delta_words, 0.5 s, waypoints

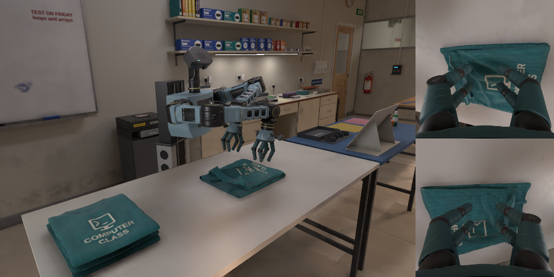R 242 436 1185, -17 98 -14, -75 -22 -63, 39, tips 18 -28 131, 19 27 131, -19 27 131, -19 -28 131. L 112 435 1339, -18 97 -15, 79 23 56, 42, tips 19 29 131, 19 -29 131, -19 -30 131, -19 30 131. Base. Camera 1346, -1 27 96, 100 3 0

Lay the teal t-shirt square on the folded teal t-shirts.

R right 67 down 18 away 58 tipaway 1 tipright 1 close 2t500502500i500499500m500499500r500500500 L right 67 down 18 away 57 tipaway 2 ccw 3 tipright 1 close 9t500497500i500504500m500504500r500496500 B500500500
